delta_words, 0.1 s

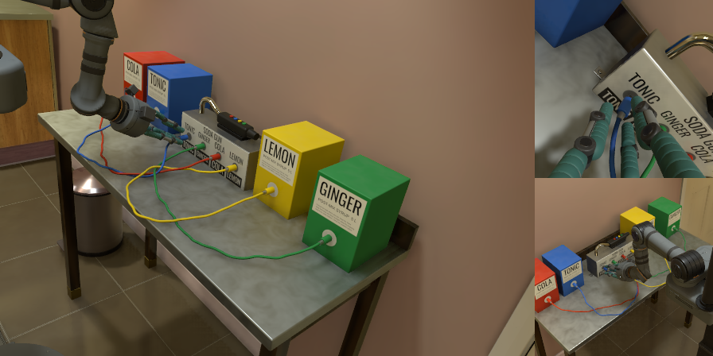R -191 539 1190, 64 49 59, 36 -87 34, 28. Camera 605, 7 47 88, 99 -15 0

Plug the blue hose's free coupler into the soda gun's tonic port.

R away 1 tipaway 0 close 19
